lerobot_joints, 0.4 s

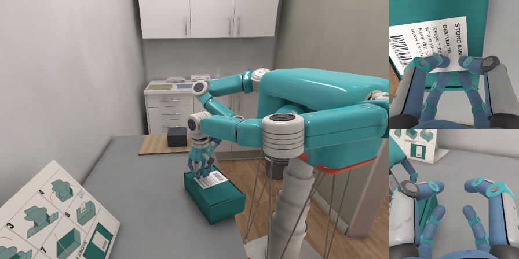R joints 65 54 -109 142 -30 -97 -111, 408 -186 956, 96 15 -21, -5 -70 -72, 40, tips 0 -26 123, 26 0 123, 0 27 123, -27 0 124. L joints 88 9 -80 65 -92 81 120, 461 -53 900, 0 0 -100, 68 73 0, 21, tips 0 17 123, 16 0 123, 0 -17 123, -17 0 123. Torso joints 458. Base. Camera 710 565 1374, -32 -86 -40, -94 35 -1
{"right_j1.pos": 65.4, "right_j2.pos": 54.3, "right_j3.pos": -108.7, "right_j4.pos": 142.2, "right_j5.pos": -30.0, "right_j6.pos": -97.3, "right_j7.pos": -111.2, "right_grip.pos": 31, "right_thumb_x.pos": 0.0, "right_thumb_y.pos": -26.3, "right_thumb_z.pos": 122.8, "right_index_x.pos": 26.5, "right_index_y.pos": 0.0, "right_index_z.pos": 123.1, "right_middle_x.pos": 0.0, "right_middle_y.pos": 26.8, "right_middle_z.pos": 123.2, "right_ring_x.pos": -27.0, "right_ring_y.pos": 0.0, "right_ring_z.pos": 123.5, "left_j1.pos": 87.6, "left_j2.pos": 9.1, "left_j3.pos": -80.4, "left_j4.pos": 65.3, "left_j5.pos": -92.2, "left_j6.pos": 81.2, "left_j7.pos": 119.6, "left_grip.pos": 16, "left_thumb_x.pos": 0.0, "left_thumb_y.pos": 17.0, "left_thumb_z.pos": 123.3, "left_index_x.pos": 16.4, "left_index_y.pos": 0.0, "left_index_z.pos": 123.2, "left_middle_x.pos": 0.0, "left_middle_y.pos": -17.0, "left_middle_z.pos": 123.3, "left_ring_x.pos": -17.2, "left_ring_y.pos": 0.0, "left_ring_z.pos": 123.1, "t1.pos": 457.8, "forward.pos": 0.0, "left.pos": 0.0, "turn_left.pos": 0.0}

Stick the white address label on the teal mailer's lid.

{"right_j1.pos": 65.3, "right_j2.pos": 54.3, "right_j3.pos": -108.7, "right_j4.pos": 142.1, "right_j5.pos": -30.1, "right_j6.pos": -97.2, "right_j7.pos": -111.2, "right_grip.pos": 31, "right_thumb_x.pos": 0.0, "right_thumb_y.pos": -26.4, "right_thumb_z.pos": 122.8, "right_index_x.pos": 26.6, "right_index_y.pos": 0.0, "right_index_z.pos": 123.1, "right_middle_x.pos": 0.0, "right_middle_y.pos": 26.9, "right_middle_z.pos": 123.2, "right_ring_x.pos": -27.1, "right_ring_y.pos": 0.0, "right_ring_z.pos": 123.5, "left_j1.pos": 88.3, "left_j2.pos": 15.3, "left_j3.pos": -82.8, "left_j4.pos": 87.0, "left_j5.pos": -97.6, "left_j6.pos": 80.3, "left_j7.pos": 138.7, "left_grip.pos": 17, "left_thumb_x.pos": 0.0, "left_thumb_y.pos": 17.7, "left_thumb_z.pos": 123.1, "left_index_x.pos": 16.5, "left_index_y.pos": 0.0, "left_index_z.pos": 123.2, "left_middle_x.pos": 0.0, "left_middle_y.pos": -17.1, "left_middle_z.pos": 123.3, "left_ring_x.pos": -17.1, "left_ring_y.pos": 0.0, "left_ring_z.pos": 122.9, "t1.pos": 457.9, "forward.pos": 0.0, "left.pos": 0.0, "turn_left.pos": 0.0}
